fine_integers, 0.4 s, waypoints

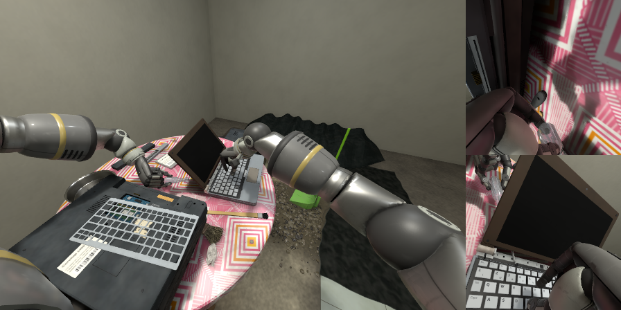R 732 210 75, 0 0 -100, 36 93 0, 7, tips 13 25 105, 13 53 106, 6 37 62, -8 34 55, -18 33 50. L 618 389 60, 58 -61 -54, 81 45 36, 7, tips 13 -25 104, 13 -51 105, 5 -38 52, -9 -36 47, -18 -35 43. Camera 369 35 461, 72 32 -61, 40 -91 0
73212,21050,7518,5805,30866,-53,716,1275,2516,10456,1286,5306,10571,562,3676,6185,-840,3423,5524,-1806,3307,5015,61828,38901,6032,12613,17395,-2106,668,1282,-2548,10413,1293,-5125,10527,547,-3827,5226,-870,-3608,4716,-1834,-3474,4298

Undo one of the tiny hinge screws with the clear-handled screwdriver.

73210,21049,7529,5804,30865,-53,703,1301,2584,10416,1273,5331,10575,559,3675,6192,-843,3424,5521,-1785,3317,5017,62267,39079,6040,12602,17394,-2097,0,1477,-4928,9424,1770,-2770,9434,543,-3834,5228,-898,-3545,4690,-1777,-3401,4376
